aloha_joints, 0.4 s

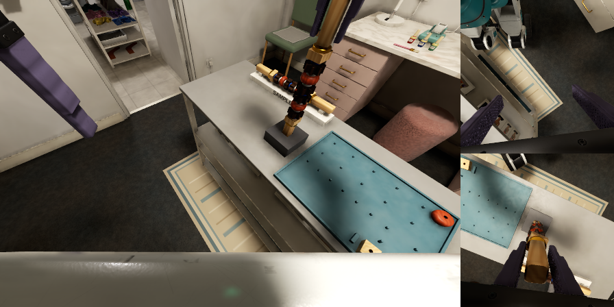R joints 119 23 -98 54 -70 108 -110, 555 -202 1109, 0 0 -100, 60 80 0, 40. L joints 143 64 -104 122 128 -106 67, 300 270 1084, 0 0 -100, -11 99 0, 128. Torso joints 301. Camera 142 0 1258, 57 0 -82, 0 -100 0
[2.501, 1.111, -1.817, 2.124, 2.233, -1.856, 1.166, 1.00, 2.078, 0.394, -1.703, 0.946, -1.220, 1.892, -1.913, 0.32, 0.301]

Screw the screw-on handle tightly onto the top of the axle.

[2.501, 1.111, -1.817, 2.124, 2.233, -1.856, 1.166, 1.00, 2.078, 0.394, -1.703, 0.946, -1.220, 1.892, -1.913, 0.28, 0.301]
